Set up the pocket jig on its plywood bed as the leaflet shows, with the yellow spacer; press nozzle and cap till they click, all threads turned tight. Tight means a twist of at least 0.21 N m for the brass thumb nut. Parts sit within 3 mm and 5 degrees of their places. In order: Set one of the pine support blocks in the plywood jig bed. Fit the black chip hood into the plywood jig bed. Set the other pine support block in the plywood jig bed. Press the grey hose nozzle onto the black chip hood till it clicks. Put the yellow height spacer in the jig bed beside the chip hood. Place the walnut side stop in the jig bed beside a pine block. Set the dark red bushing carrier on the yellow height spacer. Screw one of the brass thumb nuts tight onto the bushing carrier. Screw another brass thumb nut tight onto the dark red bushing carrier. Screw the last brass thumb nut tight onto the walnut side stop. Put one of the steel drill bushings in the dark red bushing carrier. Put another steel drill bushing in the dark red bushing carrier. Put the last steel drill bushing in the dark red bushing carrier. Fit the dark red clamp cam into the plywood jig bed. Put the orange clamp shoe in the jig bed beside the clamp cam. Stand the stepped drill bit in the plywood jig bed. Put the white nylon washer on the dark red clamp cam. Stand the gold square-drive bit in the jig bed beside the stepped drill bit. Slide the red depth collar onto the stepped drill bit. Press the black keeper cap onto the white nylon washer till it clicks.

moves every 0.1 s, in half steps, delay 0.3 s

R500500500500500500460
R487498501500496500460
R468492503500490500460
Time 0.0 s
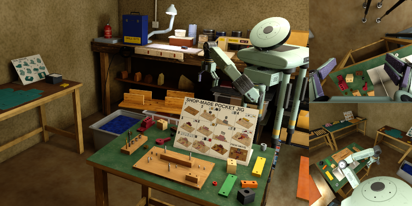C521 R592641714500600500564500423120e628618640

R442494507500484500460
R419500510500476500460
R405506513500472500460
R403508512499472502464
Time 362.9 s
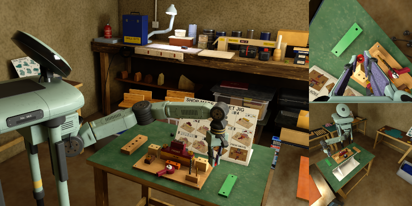C521 R567672538501600501402501481018e487630576

R421486524498516504500
R448502510498510504500
R475514498499506502500
R492514492
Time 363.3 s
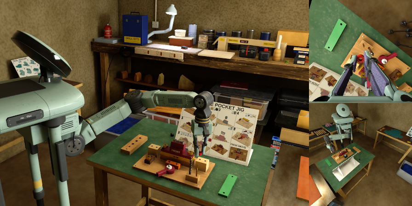C521 R551666543501600500400501493018e476625593

hold
hold
hold
R500504496
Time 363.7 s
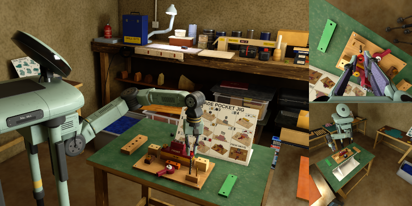C521 R546668543500600500400500497018e475626595

R500508489
R500508489
R501506492
hold
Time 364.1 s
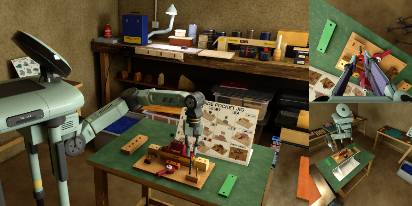C521 R546669542500600500400500497018e475626595

R501502498501500498500
R501502498
hold
R498504499
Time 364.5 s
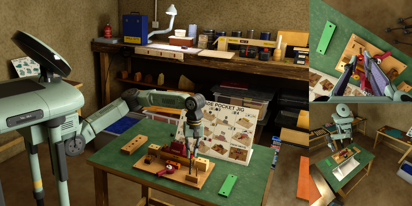C521 R546670541501600500400501497018e476627594

R500508500
R500510500
R500512500
R500516500
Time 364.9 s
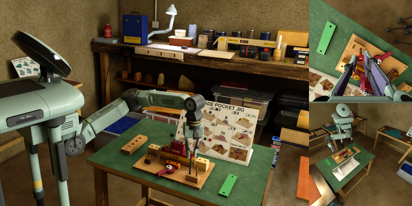C521 R546671541501600500400501497018e476627595

R500518500
R500514500
R500508500
R500504500
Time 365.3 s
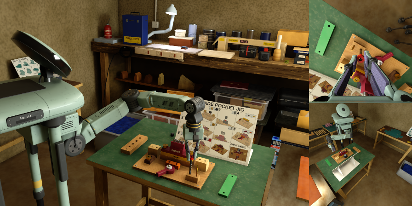C521 R546674540501600500400501497018e476628595

hold
hold
hold
R500522500
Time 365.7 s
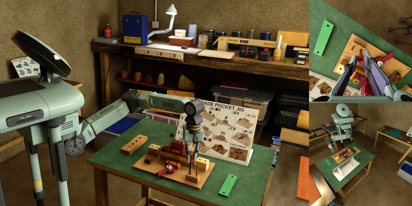C521 R546675540501600500400501497018e476629596

R500548500
R499562502
R500560500
R500556500
R500550500
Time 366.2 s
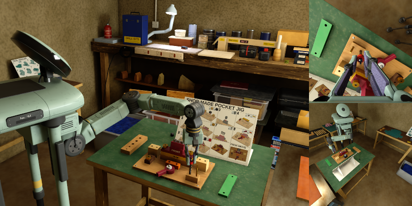C521 R546682540501600500400501497018e476633597

R500530500
hold
R500502500
hold
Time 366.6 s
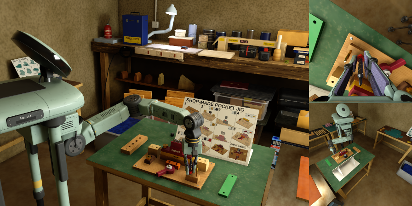C521 R546693541501600500400501497018e477637599

R500502500500502500510
R500502500500502500509
hold
hold
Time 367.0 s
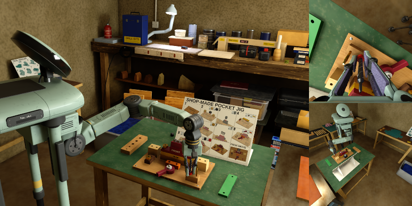C521 R546694541501600500400501498022e477637599

R500496500
R500476500
R500450500
R500430500
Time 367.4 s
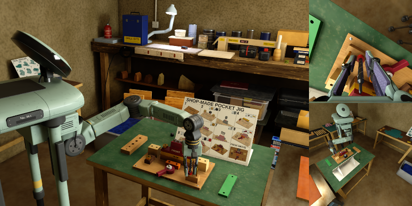C521 R546693541501600500400501498027e477637599

R500418500
R500414500
R498418505500500500507
R487444540500502500500
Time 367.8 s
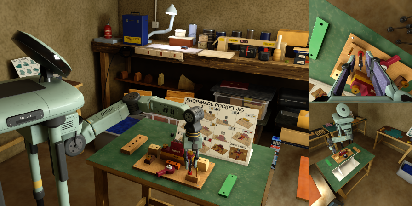C521 R546677541501600500400501498027e476631597

R476470579501506503500
R470490598499508502500
R469498600500508500500
R469500600500508500500
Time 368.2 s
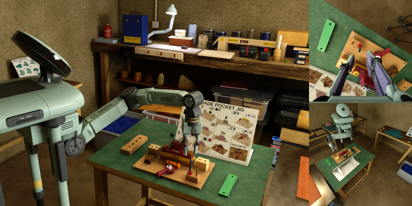C521 R543666552500600500400500501034e471626600

R469500600502508501500
R470500603502508501500
R469500600501508503500
R469500600499508502500
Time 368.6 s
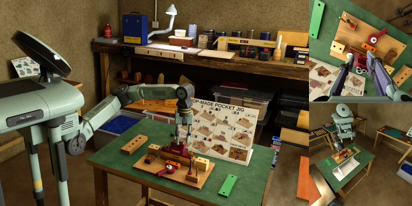C521 R536666574501600500400501507034e459627612

R468500602500508500500
R468500602502508501500
R470500603502508501500
R472500603500508500500
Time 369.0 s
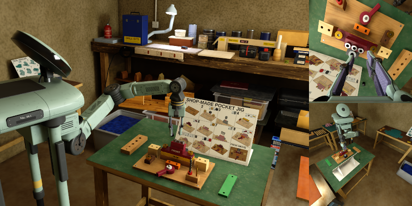C521 R530666593501600500401501513034e447630621

R477500601500508500500
R486500605502508501500
R498500604502508501500
R511500603502510501500
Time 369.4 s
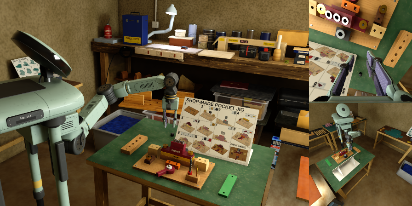C521 R523666618501600500402501520034e438632626

R525502603502510501500
R536510597502510501500
R539522594502512501500
R535548579503512499500
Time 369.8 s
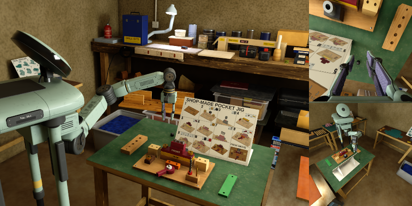C521 R526666641500600499404500527034e440633625

R526574560503512499500
R518592534503508499500
R514598513503504499500
R510582502
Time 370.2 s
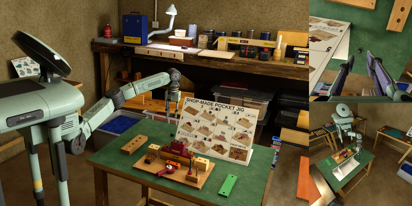C521 R532678656499600499406500535034e452638621

R508558497501498498500
R503530497
hold
hold
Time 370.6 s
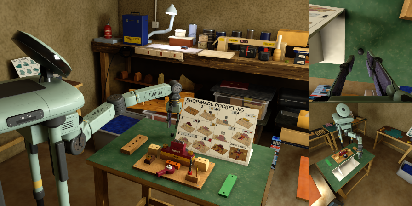C521 R534693657500600500406500535034e451646624

hold
hold
R496514498
R495528498
R496536498
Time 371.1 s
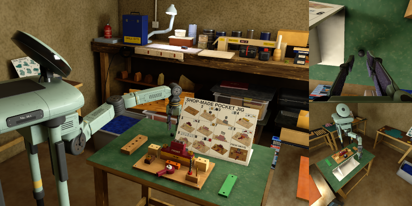C521 R534694657500600500406500535034e451647624

R500536500
R500528500
R500518500
R500510500
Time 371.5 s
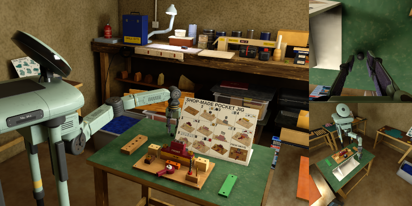C521 R533701656500600500406500535034e449650625

hold
hold
R500500500500500500466
hold
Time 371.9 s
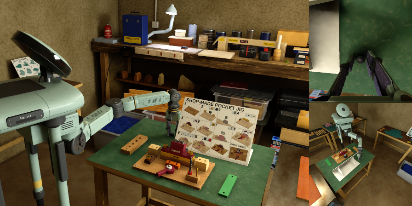C521 R533704656500600500406500535034e448652626

hold
hold
hold
hold
hold
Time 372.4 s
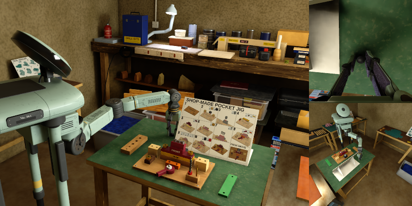C521 R533704656500600500406500535021e448652626

hold
R500494500
R498472499500502500500
R496446500
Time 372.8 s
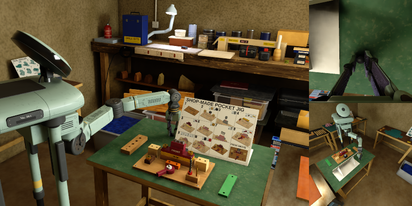C521 R533704656500600500406500535020e448652626

R495418498
R491400490
R481406468499498502500
R469420442499496502500
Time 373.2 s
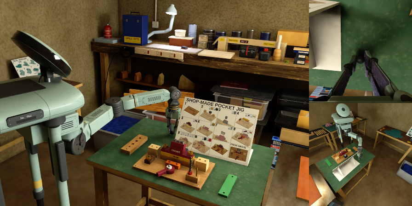C521 R532693656500600500407500536020e449646625

R454452425500494500500
R447478413500494500500e426480524
R443494407497496501500e425472517
R442500404497496503500
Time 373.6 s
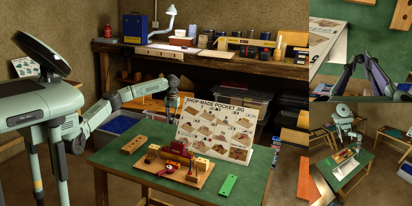C521 R528677647500600501406500534020e440638627

R443502402
R445502401497496501500
R458502398
R473502394497496501500
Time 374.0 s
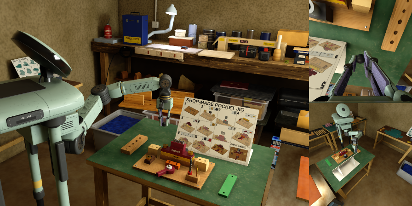C521 R514675625500600501405500531020e426633630

R493502392
R510502388497498501500
R525502389497498501500e562498484
R535500391498496499500e573498478
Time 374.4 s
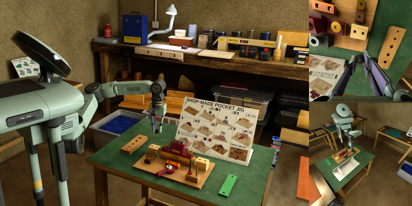C521 R508675603500600501404500528020e423630630

R541502393
R540502395498498499500
R539508397498498499500
R537520401500496500500
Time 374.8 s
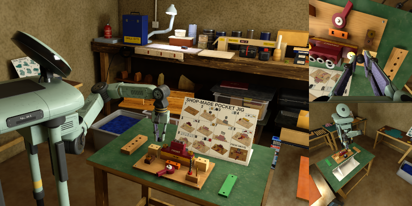C521 R513675582500600501404500526020e438628625

R530542423
R520558450499498497500
R508554477
R499538497
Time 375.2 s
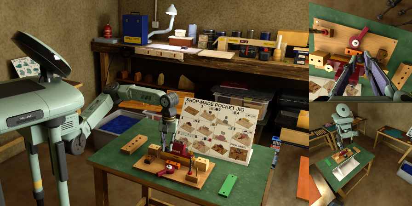C521 R522679560499600501403499524020e454628616

R497520503
hold
hold
R499500502
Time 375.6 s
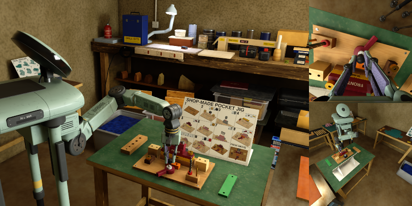C521 R523689556500600500403500524020e456631616

hold
hold
R499504502
R499508502499500502500
R499508502
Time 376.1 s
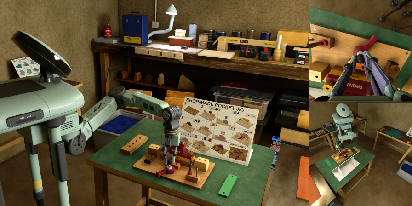C521 R523689556500600500403500524020e456632617

R499506502
hold
R500502500
R500502500
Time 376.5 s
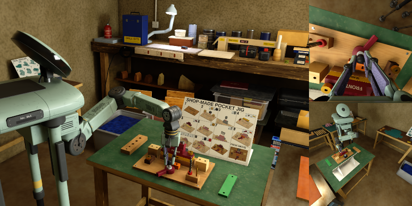C521 R523690557500600500403500524020e456632617

R500504500
R500506500
R500508500
R500506500
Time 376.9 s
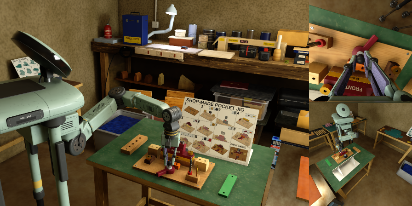C521 R523691557500600500403500524020e456633617

hold
hold
R500510500
R500518500
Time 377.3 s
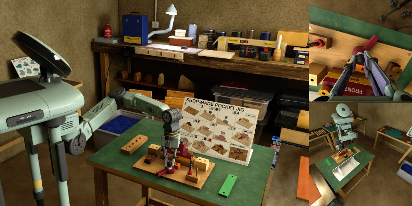C521 R523692557500600500403500524020e456633617

R500520500
R502524501
hold
hold
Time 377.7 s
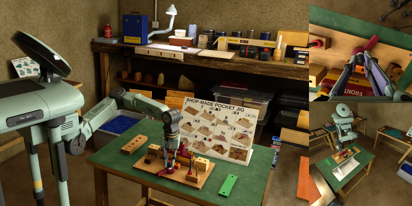C521 R522694557500600500403500524020e456634617

R502512501
R502502501
R502500501
R502498501
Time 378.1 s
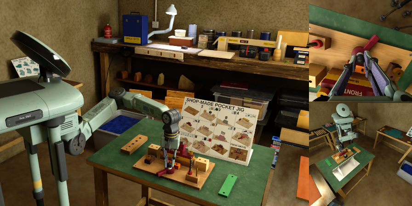C521 R522694557499600500403499524020e456634617

hold
R502496501
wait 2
R502496501500500500510
R502496501500498500508
hold
R500500500500500500500
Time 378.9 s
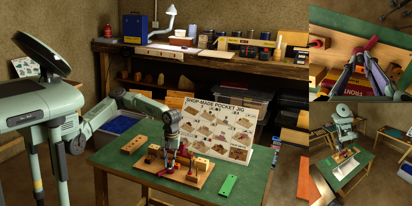C521 R522694557499600500403499524020e456634617

R500490500
R500472500
R494458499500500500540
R481454498500500500540
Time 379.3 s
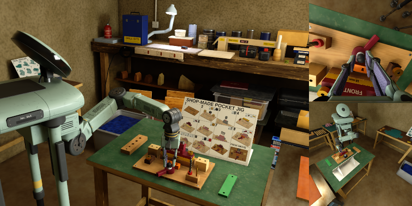C521 R523692557500600500403500523028e456633617

R467460496500500500540
R456466496500500500539
R456474496
R460478496
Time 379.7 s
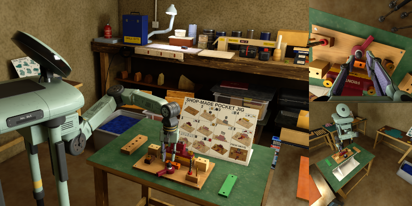C521 R518682556500600500403500523043e453629617

R472484499
R487492499
hold
hold
